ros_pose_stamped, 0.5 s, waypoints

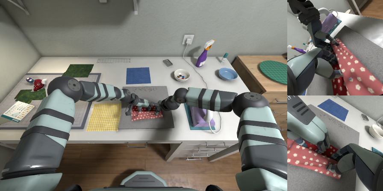R 516 -79 152, -21 36 -91, 95 -14 -28, 13, tips 10 19 105, 18 44 106, 3 44 106, -11 39 103. L 524 -5 146, 0 -5 -100, -18 98 -5, 30, tips 13 -18 104, 18 -60 105, 3 -61 105, -11 -62 102. Base. Head 0 52. Camera 131 -1 814, 61 0 -79, 0 -100 0
right_pose: {position: {x: 0.5164, y: -0.0794, z: 0.1516}, orientation: {x: -0.754, y: -0.622, z: -0.032, w: 0.210}}
right_gripper: {position: 0.0125}
right_thumb: {thumb_x: 0.0102, thumb_y: 0.0187, thumb_z: 0.1050}
right_index: {index_x: 0.0183, index_y: 0.0442, index_z: 0.1059}
right_middle: {middle_x: 0.0026, middle_y: 0.0435, middle_z: 0.1065}
right_ring: {ring_x: -0.0107, ring_y: 0.0387, ring_z: 0.1026}
left_pose: {position: {x: 0.5239, y: -0.0055, z: 0.1464}, orientation: {x: 0.092, y: -0.995, z: 0.025, w: 0.002}}
left_gripper: {position: 0.0297}
left_thumb: {thumb_x: 0.0127, thumb_y: -0.0181, thumb_z: 0.1042}
left_index: {index_x: 0.0175, index_y: -0.0602, index_z: 0.1051}
left_middle: {middle_x: 0.0032, middle_y: -0.0606, middle_z: 0.1050}
left_ring: {ring_x: -0.0108, ring_y: -0.0617, ring_z: 0.1025}
base: {forward: 0.0000, left: 0.0000, turn_left: 0.000}
head: {pan: 0.001, tilt: 0.907}

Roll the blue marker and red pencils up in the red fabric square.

right_pose: {position: {x: 0.5064, y: -0.0799, z: 0.1522}, orientation: {x: -0.754, y: -0.618, z: -0.020, w: 0.220}}
right_gripper: {position: 0.0010}
right_thumb: {thumb_x: 0.0140, thumb_y: 0.0384, thumb_z: 0.1002}
right_index: {index_x: 0.0168, index_y: 0.0333, index_z: 0.1014}
right_middle: {middle_x: 0.0039, middle_y: 0.0390, middle_z: 0.1032}
right_ring: {ring_x: -0.0106, ring_y: 0.0393, ring_z: 0.1024}
left_pose: {position: {x: 0.5138, y: -0.0048, z: 0.1466}, orientation: {x: 0.092, y: -0.995, z: 0.025, w: 0.002}}
left_gripper: {position: 0.0301}
left_thumb: {thumb_x: 0.0128, thumb_y: -0.0179, thumb_z: 0.1042}
left_index: {index_x: 0.0176, index_y: -0.0601, index_z: 0.1051}
left_middle: {middle_x: 0.0032, middle_y: -0.0605, middle_z: 0.1051}
left_ring: {ring_x: -0.0108, ring_y: -0.0625, ring_z: 0.1025}
base: {forward: 0.0005, left: -0.0005, turn_left: 0.000}
head: {pan: -0.007, tilt: 0.907}
